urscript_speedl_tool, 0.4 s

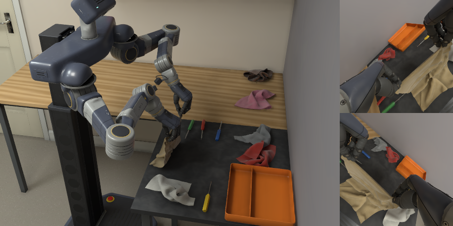R -13 942 1305, -8 99 8, 99 9 -8, 0, tips 12 41 125, 18 52 126, 3 52 125, -13 47 122, -28 49 109. L 36 942 1483, -11 99 -3, -89 -8 44, 0, tips 15 -45 123, 21 -50 126, 6 -48 125, -12 -47 122, -28 -49 109. Base. Camera 1129, -1 54 84, 100 1 0

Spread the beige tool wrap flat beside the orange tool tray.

speedl(in_tool([0.008, -0.009, -0.099, 0.00, 0.00, 0.00]), a=5) # right
rq_move(255) # right
set_thumb([0.000, 0.000, 0.000]) # right
set_index([0.000, 0.000, 0.000]) # right
set_middle([0.000, 0.000, 0.000]) # right
set_ring([0.000, 0.000, 0.000]) # right
set_little([0.000, 0.000, 0.000]) # right
speedl(in_tool([0.005, 0.008, -0.099, 0.00, 0.00, 0.00]), a=5) # left
rq_move(255) # left
set_thumb([0.000, 0.000, 0.000]) # left
set_index([0.000, 0.000, 0.000]) # left
set_middle([0.000, 0.000, 0.000]) # left
set_ring([0.000, 0.000, 0.000]) # left
set_little([0.000, 0.000, 0.000]) # left
set_base([0.000, 0.000, 0.000])
